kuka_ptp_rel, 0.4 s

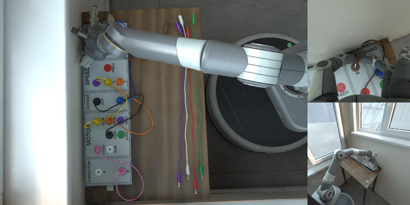R joints 11 34 -29 82 2 44 86, 682 -414 52, 34 -37 -86, -73 -68 0, 15, tips 0 -21 158, 30 122 160, 0 18 160, -30 124 157. Torso joints 506. Base. Camera 614 12 1373, -4 -11 -99, -90 43 -1

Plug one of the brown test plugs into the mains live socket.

GRIP(4.0)
SET_thumb({thumb_x 0.0, thumb_y 4.5, thumb_z -0.8})
SET_middle({middle_x 0.0, middle_y -6.5, middle_z -0.2})
